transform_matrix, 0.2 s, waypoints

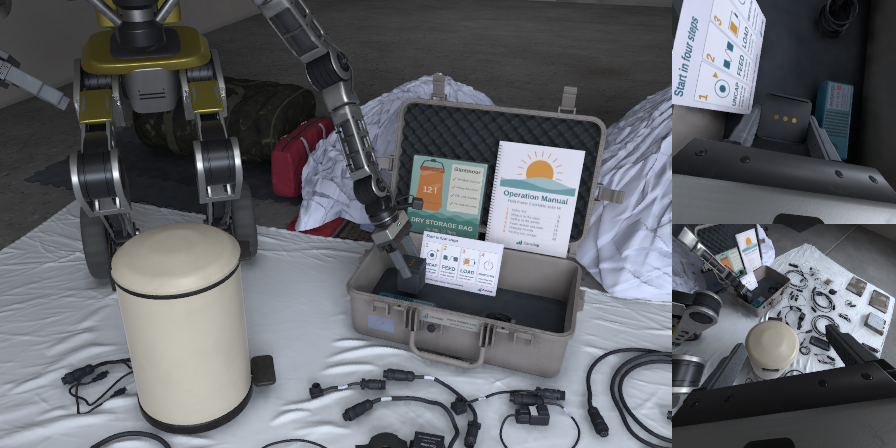R 422 -124 616, 13 82 -56, 94 8 34, 110. L 246 535 101, 33 39 -86, 77 -64 0, 59. Camera 1439 43 902, -85 22 -47, 26 97 -1
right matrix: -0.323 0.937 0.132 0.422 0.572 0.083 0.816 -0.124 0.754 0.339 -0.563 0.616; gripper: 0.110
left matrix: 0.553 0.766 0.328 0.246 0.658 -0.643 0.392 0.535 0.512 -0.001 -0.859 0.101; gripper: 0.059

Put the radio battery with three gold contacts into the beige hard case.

right matrix: -0.323 0.937 0.131 0.423 0.571 0.083 0.816 -0.124 0.754 0.339 -0.562 0.616
left matrix: 0.557 0.763 0.329 0.246 0.653 -0.646 0.395 0.535 0.514 -0.005 -0.858 0.075; gripper: 0.049
